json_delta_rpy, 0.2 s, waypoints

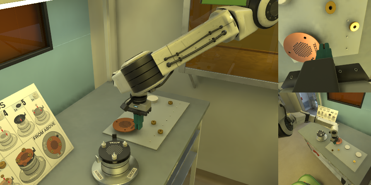R 704 -69 46, 0 0 -100, -99 15 0, 4. Base. Camera 397 835 688, 29 -85 -45, -95 -32 0

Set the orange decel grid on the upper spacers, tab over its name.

{"arm": {"position": {"x": 0.1, "y": 3.7, "z": 33.4}, "rotation": {"roll": -0.1, "pitch": -0.2, "yaw": 0.0}, "grip": 0.00}, "base": {"forward": 0.1, "left": -0.1, "turn_left": 0.0}}
